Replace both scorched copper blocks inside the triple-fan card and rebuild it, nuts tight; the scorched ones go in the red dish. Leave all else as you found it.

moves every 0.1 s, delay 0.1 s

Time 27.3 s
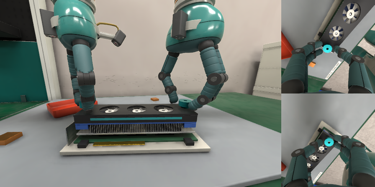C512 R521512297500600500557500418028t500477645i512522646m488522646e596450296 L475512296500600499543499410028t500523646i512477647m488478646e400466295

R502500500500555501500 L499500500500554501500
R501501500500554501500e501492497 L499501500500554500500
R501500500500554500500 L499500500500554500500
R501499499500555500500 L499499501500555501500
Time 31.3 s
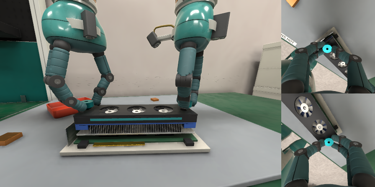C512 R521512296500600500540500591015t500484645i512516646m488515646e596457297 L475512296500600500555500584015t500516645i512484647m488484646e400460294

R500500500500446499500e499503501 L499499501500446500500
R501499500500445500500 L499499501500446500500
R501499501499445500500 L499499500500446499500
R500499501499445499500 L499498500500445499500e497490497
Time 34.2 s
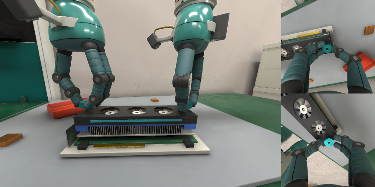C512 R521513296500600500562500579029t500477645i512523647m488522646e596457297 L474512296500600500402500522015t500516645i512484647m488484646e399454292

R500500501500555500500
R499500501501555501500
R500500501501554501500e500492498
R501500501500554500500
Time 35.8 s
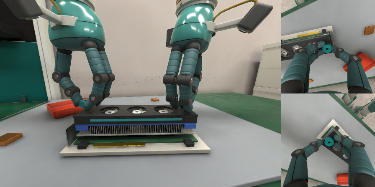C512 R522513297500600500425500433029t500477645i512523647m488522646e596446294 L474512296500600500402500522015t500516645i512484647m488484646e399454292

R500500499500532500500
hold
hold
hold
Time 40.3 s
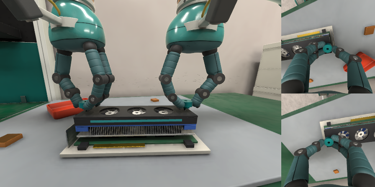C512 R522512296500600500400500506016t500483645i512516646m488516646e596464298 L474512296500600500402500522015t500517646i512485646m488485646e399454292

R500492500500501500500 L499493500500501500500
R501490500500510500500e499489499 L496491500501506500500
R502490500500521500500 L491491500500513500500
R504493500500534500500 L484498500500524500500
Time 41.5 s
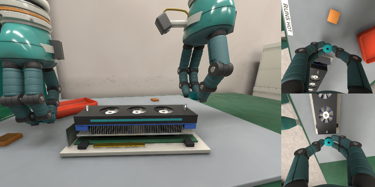C512 R527509297500600500506500600016t500483645i512516646m488516646e601456294 L453521297500600500476500597015t500517646i512485646m488485646e381459279

R506504501500552500500e506494495 L490520500500516500500
R506504501500552500500e506494495 L495514500500508500500
R506504501500552500500 L499507500e498499499
R506504501500552500500 L500503500
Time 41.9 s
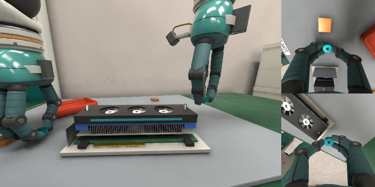C512 R530511298500600500575500566016t500483645i512516646m488516646e604453292 L449528297500600500498500600015t500517645i512485646m488485646e378463275

R506504501501552501500 L500501500
R506505501500553501500
R506505501500553500500
R506507501500552500500e503498496
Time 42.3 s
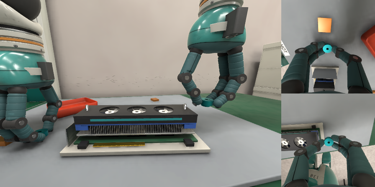C512 R532513298500600500600500493016t500483645i512516646m488516646e607453289 L449528297500600500497500600015t500517645i512485646m488485646e378462275

R506508501500552500500e505495495
R506509502500552500500
R506511501500552500500
R506515501500551500500
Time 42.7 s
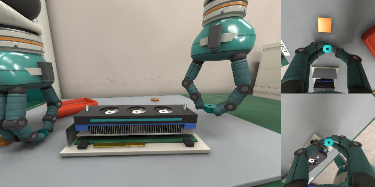C512 R535516299500600500565500424016t500483645i512516646m488516646e608452288 L449528297500600500497500600015t500517645i512485646m488485646e378462275

R506519501501547500500
R504522501501536500500
R503522500500523500500e501508501
R501515500500511500500e500503501
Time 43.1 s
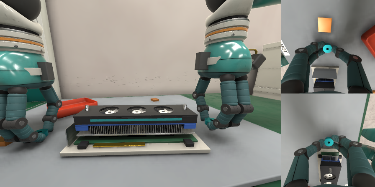C512 R537525299500600500509500400016t500483645i512516646m488516646e610456287 L449528297500600500497500600015t500517645i512485646m488485646e378462275

R500508500
R500504500
R500502500500500500500
hold
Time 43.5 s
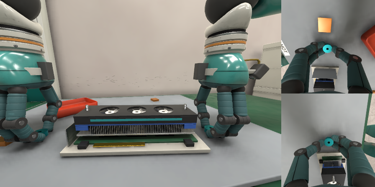C512 R537528299500600500503500400016t500483645i512516646m488516646e610457288 L449528297500600500497500600015t500517645i512485646m488485646e378462275

hold
Rt500508497i500495499 L500501500
L500502500
R500500500 L500500500
hold
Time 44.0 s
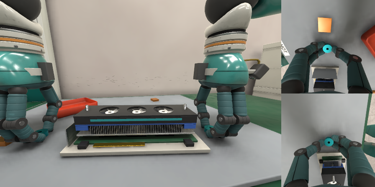C512 R537528299500600500503500400016t500483645i512516646m488516646e610457288 L449528297500600500497500600015t500517645i512485646m488485646e378462275

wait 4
Rt500506498i500496499m500494498 Li500505498m500505498
Rt500503499i500498499m500498499 Lt500497499i500502499m500502499
Rt500499500i500501500m500501500 Lt500501500i500499500m500499500
Rt500498500i500502500m500502500 Lt500502500i500498500m500498500
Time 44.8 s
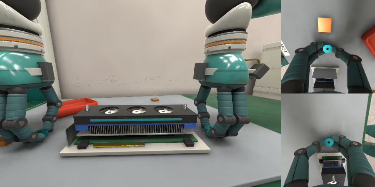C512 R537528299500600500503500400016t500483645i512516647m488516646e610457288 L449528297500600500497500600015t500517645i512484646m488485646e378462275

Rt500497500i500503500m500503500 Lt500503500i500497500m500497500
R500499500t500496500i500505500m500504500 L500499500t500504500i500496500m500496500
R500493500t500490500i500513500m500512500 L500496500t500510500i500490500m500490500
R499486500t500482500i500519500m500518500 L500491500t500508500
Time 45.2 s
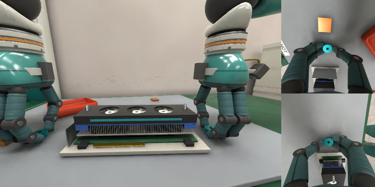C512 R537528299500600500503500400022t500480645i512519647m488519646e610457288 L449528297500600500497500600021t500520646i512482646m488482646e378462275

R496477499t500480500i500521500m500521500 L500484499i500494500m500494500
R492470499m500515500 L500479500
R486470499i500508500 L500482500
R479473498 L500487500
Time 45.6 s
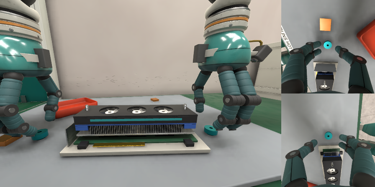C512 R535519299500600500503500400062t500460645i512539647m488539647e609453287 L449522296500600500497500600036t500528646i512474646m488474646e378459274

R467478497e472486517 L500494500
R455483496
R448491495
R447498495500499501500
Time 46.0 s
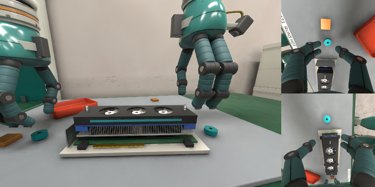C512 R522509298501600500503500400067t500458645i512541647m488542647e596447295 L449519296500600500497500600037t500528646i512474646m488474646e378458274

R453502495
R461504496
R474507497
R487508499e487500503
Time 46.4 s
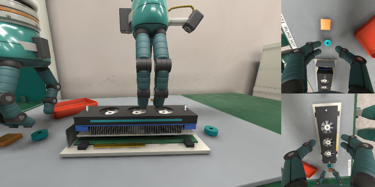C512 R501509295500600500504500400067t500458645i512541647m488542647e575448303 L449519296500600500497500600037t500528646i512474646m488474646e378458274

R496505500
R499502500
R500502500
hold
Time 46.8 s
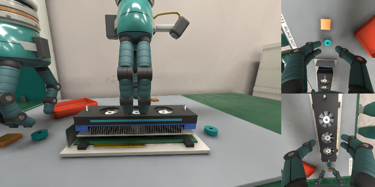C512 R497512295500600500504500400067t500458645i512541647m488542647e572448304 L449519296500600500497500600037t500528646i512474646m488474646e378458274

hold
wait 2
Lt500502501i500497501m500497501
Lt500514504i500486504m500486504
Lt500531504i500469504m500469504
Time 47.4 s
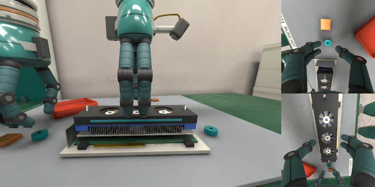C512 R497512295500600500504500400067t500458645i512541647m488542647e572448304 L449519296500600500497500600039t500529646i512473647m488473647e378458274

Lt500538501i500463501m500463501
Lt500534497i500465497m500465497
Lt500520496
Lt500512496
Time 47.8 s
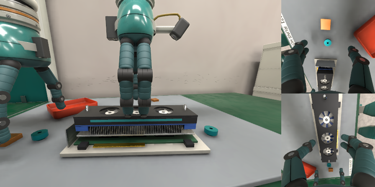C512 R497512295500600500504500400067t500458645i512541647m488542647e572448304 L449519296500600500497500600118t500568648i512433649m488433649e378458274

Li500496498m500496498
Lt500502499
R500503500 Lt500492500i500507499m500507499
R501509501 Lt500487500i500511500m500511500
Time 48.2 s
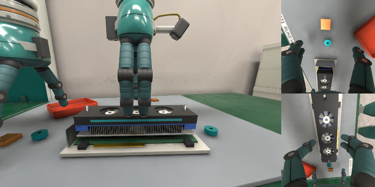C512 R497512295500600500504500400067t500458645i512541647m488542647e572448304 L449519296500600500497500600126t500575645i512427647m488427647e378458274

R501515501499501500500 Lt500488500i500511500m500511500
R501518501 Lt500491499i500511499m500511499
R500518500500500500500 Lt500493500i500510500m500511500
R500515500 Lt500494500i500511500m500511500
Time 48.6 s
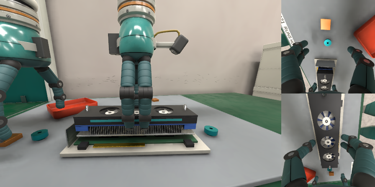C512 R498519295500600499503499400067t500458645i512541647m488542647e572451304 L449519296500600500497500600102t500561646i512441647m488441647e378458274

R500511500 Lt500494500i500512500m500512500
Lt500494500i500511499m500511498
R500502500 Lt500493500i500511494m500511493
Lt500492500i500512488m500512487
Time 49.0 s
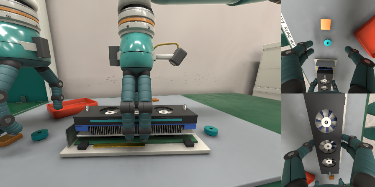C512 R498522295500600500503500400067t500458645i512541647m488542647e572454305 L449519296500600500497500600081t500554646i512455646m488455646e378458274

Lt500491498i500512485m500512486
Lt500491495i500511489m500511490
Lt500491491i500505494m500504495
Rt500503500i500498500m500497500 Lt500490488i500503498m500503498
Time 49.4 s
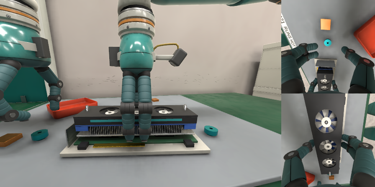C512 R498523295500600499504500400067t500458645i512541647m488542647e572454305 L449519296500600500497500600056t500543643i512469632m488470632e378458274

Rt500505500i500495500m500495500 Lt500489488i500503499m500503499
Lt500490492i500503500m500503500
Rt500505500i500495500m500495500 Lt500495499i500501500m500501500
Rt500505500i500495500m500495500 Lt500503504i500503499m500503499
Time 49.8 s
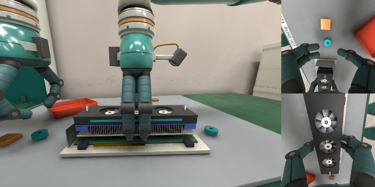C512 R498523295500600499504500400059t500462645i512538647m488538647e572454305 L449519296500600500497500600040t500530630i512473630m488473630e378458274

Rt500505500i500495500m500495500 Lt500504501i500501500m500501500
Rt500505500i500495500m500495500 Lt500499497
Rt500499500i500495500m500499500
Rt500504499i500496499m500497499 Lt500497498
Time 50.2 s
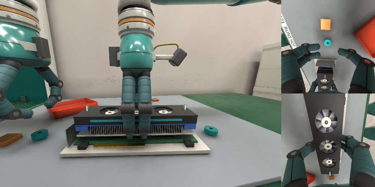C512 R498523295500600500504500400052t500465645i512534647m488534647e572454305 L449519296500600500497500600040t500531631i512474630m488474630e378458274

Rt500510498i500492498m500492498 Lt500497499
Rt500517496i500489497m500488497 Lt500498500
Rm500489498
Rt500517496i500488498m500488498
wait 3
R500496500
R500492500
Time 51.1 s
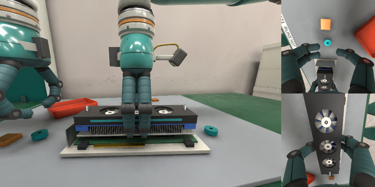C512 R498523295500600499504499400049t500467645i512532647m488533646e572454305 L449519296500600500497500600037t500528629i512474630m488474630e378458274

R500487500
R500485500
R500483500
R500483499
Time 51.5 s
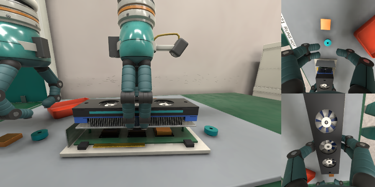C512 R498518295500600500504500400049t500467645i512533647m488533646e572452304 L449519296500600500497500600037t500528629i512474630m488474630e378458274

R500484500
R500484500
R500484500
R501485501
